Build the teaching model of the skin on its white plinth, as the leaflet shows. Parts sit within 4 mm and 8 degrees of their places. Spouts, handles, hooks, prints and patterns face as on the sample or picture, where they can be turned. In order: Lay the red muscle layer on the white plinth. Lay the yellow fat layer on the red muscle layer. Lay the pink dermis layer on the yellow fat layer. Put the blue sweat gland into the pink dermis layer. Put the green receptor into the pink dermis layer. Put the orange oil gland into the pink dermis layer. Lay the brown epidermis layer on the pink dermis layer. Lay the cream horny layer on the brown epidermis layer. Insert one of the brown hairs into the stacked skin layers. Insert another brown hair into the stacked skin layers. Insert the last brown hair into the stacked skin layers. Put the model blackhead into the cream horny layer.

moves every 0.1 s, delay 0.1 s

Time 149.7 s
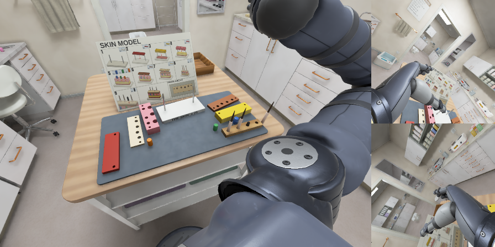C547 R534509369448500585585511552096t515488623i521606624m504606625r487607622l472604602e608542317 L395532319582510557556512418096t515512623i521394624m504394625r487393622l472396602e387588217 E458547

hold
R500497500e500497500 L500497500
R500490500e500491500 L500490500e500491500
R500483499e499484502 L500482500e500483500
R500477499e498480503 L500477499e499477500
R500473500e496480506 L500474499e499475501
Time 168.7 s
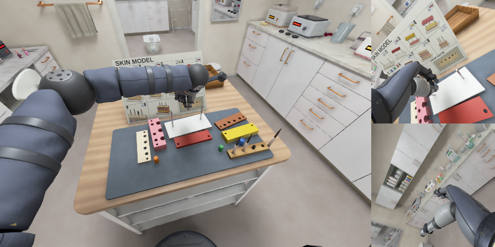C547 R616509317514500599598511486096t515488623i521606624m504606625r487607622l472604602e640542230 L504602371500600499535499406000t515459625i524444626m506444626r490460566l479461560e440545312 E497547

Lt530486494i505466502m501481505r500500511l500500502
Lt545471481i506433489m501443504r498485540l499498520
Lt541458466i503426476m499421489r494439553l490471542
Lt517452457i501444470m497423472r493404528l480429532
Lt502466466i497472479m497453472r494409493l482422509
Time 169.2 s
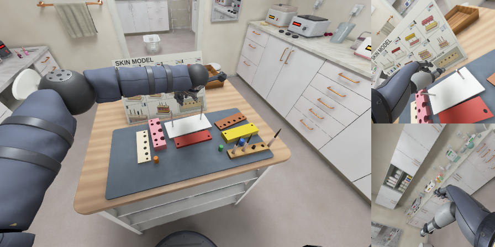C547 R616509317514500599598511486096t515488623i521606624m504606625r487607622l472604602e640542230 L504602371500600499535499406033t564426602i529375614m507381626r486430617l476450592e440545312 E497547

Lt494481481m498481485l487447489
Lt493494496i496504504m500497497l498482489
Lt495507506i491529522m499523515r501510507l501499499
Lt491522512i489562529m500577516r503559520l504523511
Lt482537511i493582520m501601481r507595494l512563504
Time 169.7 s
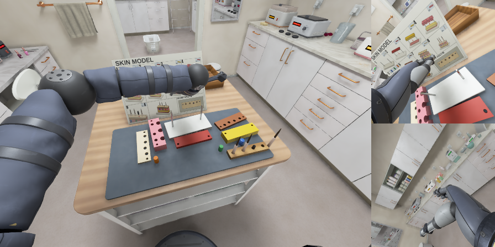C547 R616509317514500599598511486096t515488623i521606624m504606625r487607622l472604602e640542230 L504602371500600499535500406019t557402580i522373613m504362614r483364605l460384592e440545312 E497547

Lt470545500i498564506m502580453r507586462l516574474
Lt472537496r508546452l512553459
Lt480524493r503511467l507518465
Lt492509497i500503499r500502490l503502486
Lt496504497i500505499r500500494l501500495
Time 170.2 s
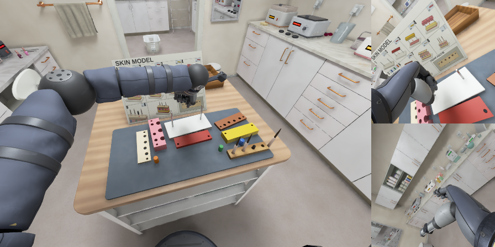C547 R616509317514500599598511486096t515488623i521606624m504606625r487607622l472604602e640542230 L504602371500600499535500406000t523453582i517448626m506456575r490460570l477461563e440545312 E497547

L499501499500502500500
L499502497500505500500i501504499
L497504494500509500500i500501500
L496505491500513500500
L495506490500516500500
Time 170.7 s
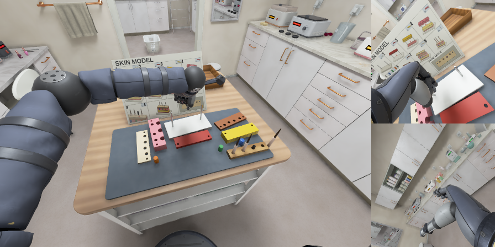C547 R616509317514500599598511487096t515488623i521606624m504606625r487607622l472604602e640542230 L503604369499600499525500403000t521456580i517452625m506456574r490460566l477461560e437545312 E497547

L495507489500518500500
L495508488500519499500
L495508489500518499500e477502495
L495507489500518500500
L496507489500518500500
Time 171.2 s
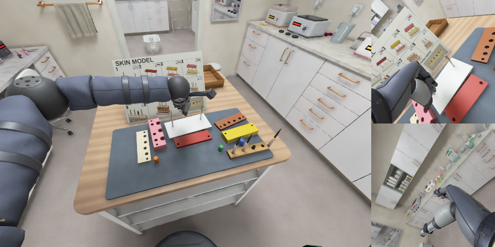C547 R616509317514500599598511487096t515488623i521606624m504606625r487607622l472604602e640542230 L501608364500600500495500400000t521456580i517452624m506456574r490460566l477461560e425547309 E497547

L495508489500518500500
L495507489500518500500
L495507489500518499500
L495508489500518499500
L495508488499519500500e484502493
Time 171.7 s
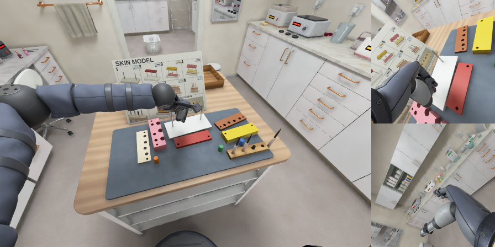C547 R616509317514500599598511487096t515488623i521606624m504606625r487607622l472604602e640542230 L498612357500600501458500409000t521456580i517452624m506456574r490460566l477461560e414550306 E497547

L495507489499519500500e487501494
L495506489500518500500e488502494
L495507489500518500500e488503494
L495508489500518499500e489503494
L495508489500518499500
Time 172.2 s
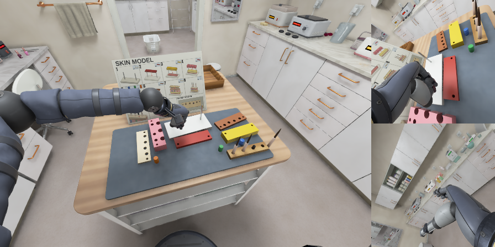C547 R616509317514500599598511486096t515488623i521606624m504606625r487607622l472604602e640542230 L496616351500600500429500430000t521456580i517452624m506456574r490460566l477461560e407551302 E497547

L495508489500518500500
L495507489500518500500
L496507489500518500500
L496506490500517500500
L496505492500514500500
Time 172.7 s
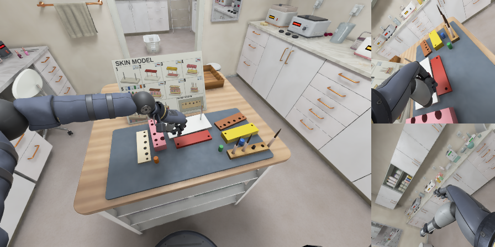C547 R616509317514500599598511486096t515488623i521606624m504606625r487607622l472604602e640542230 L494620346500600500411500455000t521456580i517452624m506456574r490460566l477461560e402554300 E497547

L497504494500510500500
hold
L500501499500502500500
hold
hold
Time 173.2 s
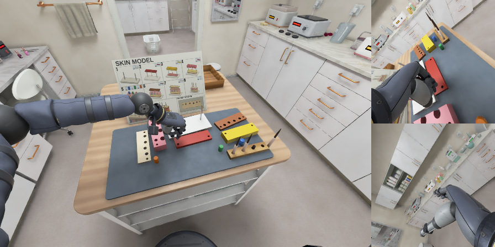C547 R616509317514500599598511486096t515488623i521606624m504606625r487607622l472604602e640542230 L492621343501600500405501469000t521456580i517452624m506456574r490460566l477461560e401557299 E497547

L500507501
L500515501499499501500
L500519500e504506502
L500518500e504506502
L500514500e501506500
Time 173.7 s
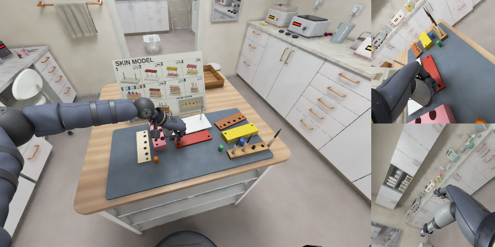C547 R616509317514500599598511486096t515488623i521606624m504606625r487607622l472604602e640542230 L492627343500600499405499469000t521456580i517452624m506456574r490460566l477461560e402560300 E497547

L500510500e501506500
L499506500e502502501
hold
Li500499500
hold
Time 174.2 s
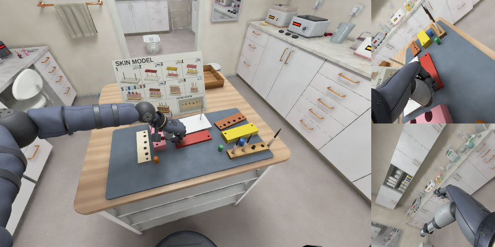C547 R616509317514500599598511486096t515488623i521606624m504606625r487607622l472604602e640542230 L492631343500600500405500469000t521456580i517453624m506456574r490460566l477461560e403561300 E497547

L500501499
L501500494
L503500489
L504500487
L505500486
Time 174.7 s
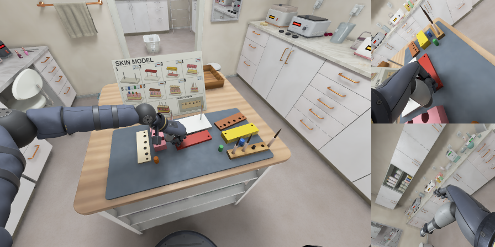C547 R616509317514500599598511486096t515488623i521606624m504606625r487607622l472604602e640542230 L493632340500600500405499469000t521456580i518454624m506456574r490460566l477461560e403561300 E497547

L504500486i499497501
L503500488
L502500493i499496501
Li499496501
hold
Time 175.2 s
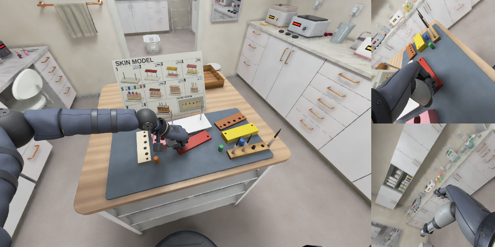C547 R616509317514500599598511486096t515488623i521606624m504606625r487607622l472604602e640542230 L495632335500600500405500469000t521456580i517453624m506456574r490460566l477461560e402561299 E497547

Li499495501
L500499499
L500494499
L500488500i499495502
L500485501i499497501
L500487500i500499500
L500492500i500503499
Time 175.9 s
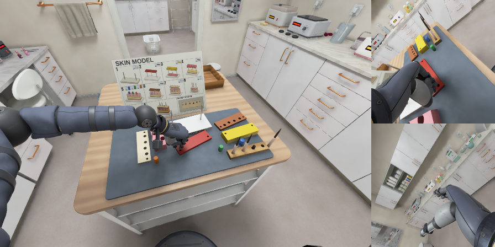C547 R616509317514500599598511486096t515488623i521606624m504606625r487607622l472604602e640542230 L495628335500600500405500469000t521456580i517450625m506456574r490460566l477461560e401559299 E497547

hold
Li500501500
hold
hold
Lt500500507i499492502
Lt498508529i498476504l501500500
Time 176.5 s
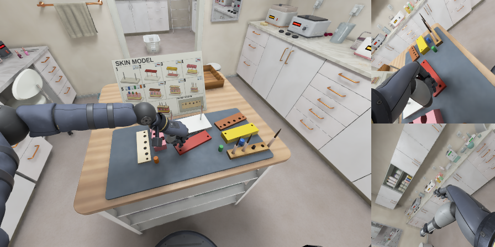C547 R616509317514500599598511486096t515488623i521606624m504606625r487607622l472604602e640542230 L495625335500600500405499469000t521456580i517452625m506456574r490460566l477461560e401558299 E497547

Lt496533543i498456502
Lt495551535i499455499
Lt496546517i500461495l501500500
Lt498529501
Lt499513498
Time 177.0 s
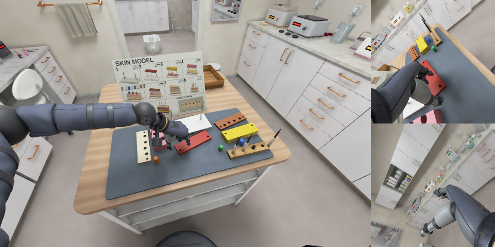C547 R616509317514500599598511486096t515488623i521606624m504606625r487607622l472604602e640542230 L495625335500600499405499469052t516499625i515407627m506456574r490460566l478461560e401558299 E497547

hold
hold
hold
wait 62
L500500500501503500500t500495501i500502500
L500499500502507499500t500486501i500510501
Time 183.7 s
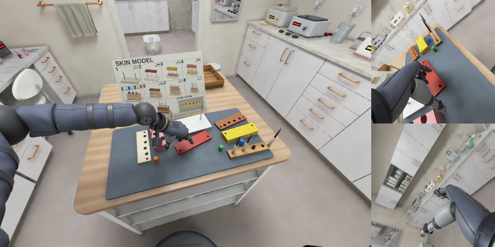C547 R616509317514500599598511486096t515488623i521606624m504606625r487607622l472604602e640542230 L495625335500600500405500469070t515512623i515397624m506456574r490460566l479461560e401558299 E497547

L499499500503511498500t500484501i500512501
L498499500504514498500t500487500e497503498
L498500500505517498500t500495500i500502499
L499499501506518498500t500498500i500503499
L499499500505518498500t500496500i500502500
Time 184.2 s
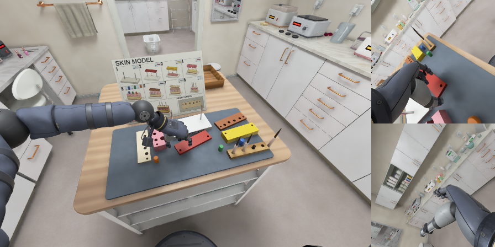C547 R616509317514500599598511487096t515488623i521606624m504606625r487607622l472604602e640542230 L495625335504600507400504494047t515495624i515409626m506456574r490460566l479461560e400560298 E497547

L499499500505518498500t500491500i500507500m501500498r500500498l500499498
L499499500506518498500t499500500i500501500m501500500r500500499l501500500
L498499500506518498500t500503500r500500501l501500500
L498499501505518498500t500505500m500500501r500500501l500500501
L499499501505518498500e505506502
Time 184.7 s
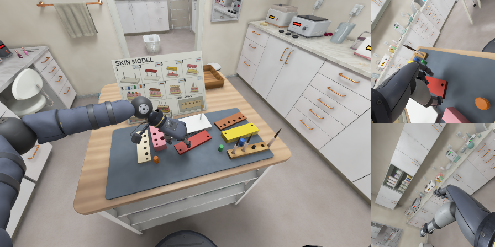C547 R616509317514500599598511487096t515488623i521606624m504606625r487607622l472604602e640542230 L494624335511598515404507528043t515493624i515413625m507456574r490460566l479461559e400566298 E497547

L499499501505518498500
L498499500505518498500
L498499500505518498500
L499500501506518498500
L499500501506518498500e507501504
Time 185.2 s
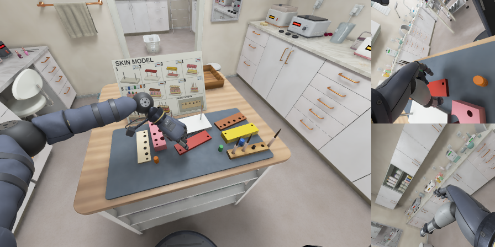C547 R616509317514500599598511486096t515488623i521606624m504606625r487607622l472604602e640542230 L494623336520596518418506557045t515494624i515412625m506456574r490460566l478461560e403569299 E497547

L498499501505518499500
L498498501505517499500
L499499501505515498500
L499499501503512498500
L499500500502508499500
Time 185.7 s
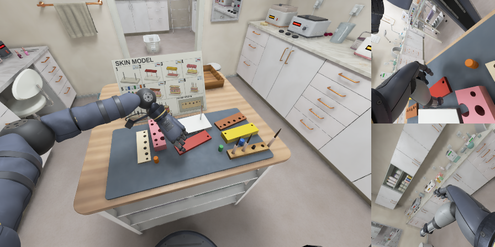C547 R616509317514500599598511486096t515488623i521606624m504606625r487607622l472604602e640542230 L494623337530593520441501581045t515494624i515412625m506456574r490460566l478461560e407570301 E497547

L500500500501504500500
L500500500
hold
hold
L500507500
L500514500
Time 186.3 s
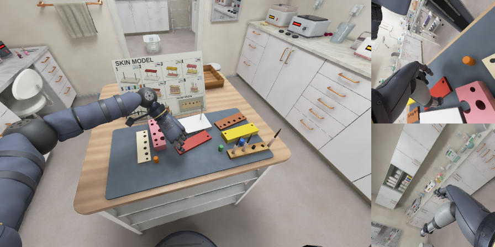C547 R616509317514500599598511486096t515488623i521606624m504606625r487607622l472604602e640542230 L494623337532593520447500585045t515494624i515412625m506456574r490460566l478461560e408571301 E497547

L500520499e502505500
L500523500501500500500e503507500
L500518500
L500512499
L500506500
